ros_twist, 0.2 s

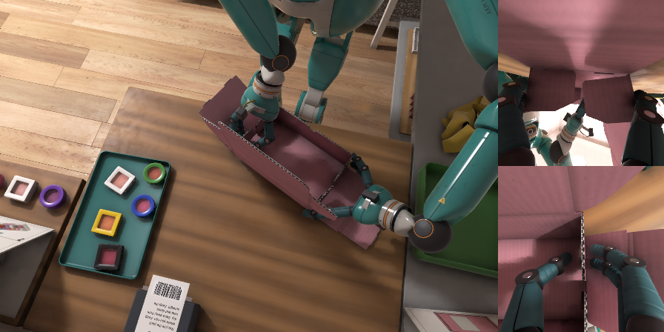R 472 47 35, 44 -7 -89, -18 -98 -1, 26, tips 0 -22 145, 12 21 146, -12 21 146. L 489 271 36, -24 -80 -55, 96 -27 -3, 126, tips 0 86 140, 12 -83 142, -12 -87 139. Base. Camera 822 241 817, -34 -19 -92, -46 89 -1

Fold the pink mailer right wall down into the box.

right_twist: {linear: {x: 0.000, y: 0.000, z: 0.000}, angular: {x: 0.00, y: 0.00, z: 0.00}}
right_gripper: {position: 0.028}
right_thumb: {thumb_x: 0.000, thumb_y: 0.000, thumb_z: 0.000}
right_index: {index_x: 0.000, index_y: 0.000, index_z: 0.000}
right_middle: {middle_x: 0.000, middle_y: 0.000, middle_z: 0.000}
left_twist: {linear: {x: 0.000, y: 0.000, z: 0.000}, angular: {x: 0.00, y: 0.00, z: 0.00}}
left_gripper: {position: 0.126}
left_thumb: {thumb_x: 0.000, thumb_y: 0.000, thumb_z: 0.000}
left_index: {index_x: 0.000, index_y: 0.000, index_z: 0.000}
left_middle: {middle_x: 0.000, middle_y: 0.000, middle_z: 0.000}
cmd_vel: {linear: {x: 0.000, y: 0.000}, angular: {z: 0.00}}
